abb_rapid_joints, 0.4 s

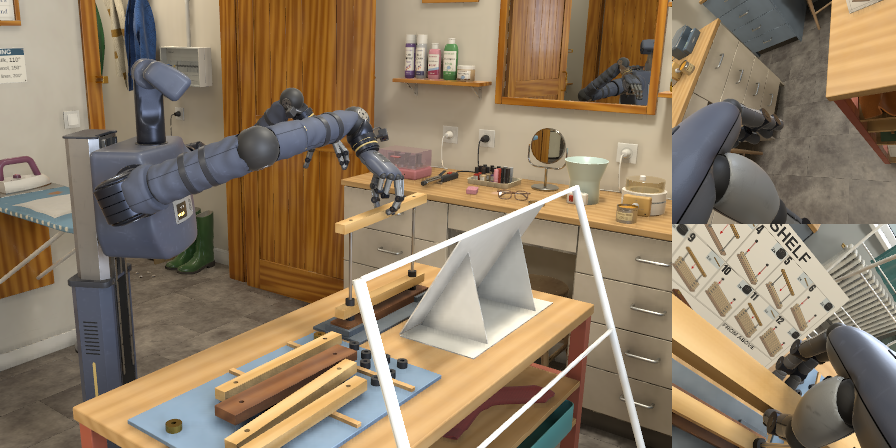R joints 112 4 -99 63 75 -99 82, 637 -39 270, -8 -12 -99, 86 -52 -1, 22, tips 15 28 124, 24 65 125, 6 65 125, -11 43 56, -22 42 51. L joints 15 78 26 116 82 -98 20, 418 446 278, 0 0 -100, -100 0 0, 96, tips 15 12 123, 21 -106 124, 4 -106 125, -13 -107 122, -28 -104 102. Torso joints 676. Base. Camera 760 -1720 687, -14 96 -26, 99 14 0
T_ROB_R: MoveAbsJ [112.1,3.7,-98.7,62.9,75.5,-99.4,82.1], vmax, fine, tool0;
T_ROB_R: g_MoveTo 22.2;
T_ROB_R: Set_thumb [14.6,27.8,123.9];
T_ROB_R: Set_index [23.8,64.8,125.3];
T_ROB_R: Set_middle [6.1,65.2,125.3];
T_ROB_R: Set_ring [-10.6,43.0,56.1];
T_ROB_R: Set_little [-21.9,41.7,50.8];
T_ROB_L: MoveAbsJ [15.1,77.9,26.2,116.1,81.5,-98.4,20.5], vmax, fine, tool0;
T_ROB_L: g_MoveTo 96.0;
T_ROB_L: Set_thumb [15.1,12.0,123.1];
T_ROB_L: Set_index [21.1,-105.6,124.2];
T_ROB_L: Set_middle [4.0,-106.2,125.3];
T_ROB_L: Set_ring [-12.6,-106.9,121.5];
T_ROB_L: Set_little [-28.2,-104.4,102.2];
Set_torso [675.7];
Set_base [0.0,0.0,0.0];

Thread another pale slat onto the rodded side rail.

T_ROB_R: MoveAbsJ [111.6,3.6,-99.1,63.4,75.0,-99.6,83.0], vmax, fine, tool0;
T_ROB_R: g_MoveTo 7.6;
T_ROB_R: Set_thumb [17.1,54.8,114.0];
T_ROB_R: Set_index [21.7,49.8,120.3];
T_ROB_R: Set_middle [5.5,52.1,119.8];
T_ROB_R: Set_ring [-10.8,43.2,56.0];
T_ROB_R: Set_little [-21.4,41.7,50.7];
Set_base [0.1,0.0,0.0];
